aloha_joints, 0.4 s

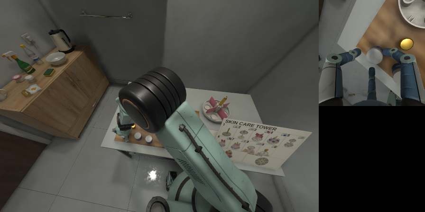R joints -58 46 107 35 11 107, 250 497 856, 1 33 -94, 11 -94 -33, 60, tips 0 -38 147, 32 19 147, -33 19 147. Torso joints 319. Base. Camera 38 220 1559, 55 8 -83, 14 -99 0
[-1.013, 0.800, 1.860, 0.614, 0.185, 1.875, 0.42, 0.000, -0.038, 0.147, 0.032, 0.019, 0.147, -0.033, 0.019, 0.147, 0.319, 0.000, 0.000, 0.000]

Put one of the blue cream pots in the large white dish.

[-1.008, 0.861, 1.842, 0.785, 0.153, 1.697, 0.42, 0.000, -0.038, 0.147, 0.032, 0.019, 0.147, -0.033, 0.019, 0.147, 0.319, 0.000, 0.000, 0.000]
